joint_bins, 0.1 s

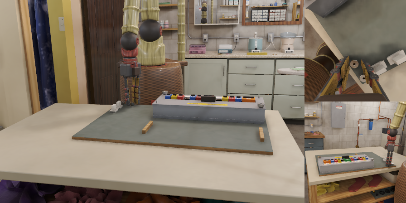R joints 23 1 46 113 0 19 -60, 378 -144 38, 0 0 -100, 61 -79 0, 35. Torso joints 277. Camera 1852 -234 410, -96 12 -25, 13 99 -3

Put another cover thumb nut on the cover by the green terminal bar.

128 128 128 128 128 128 128 34 128
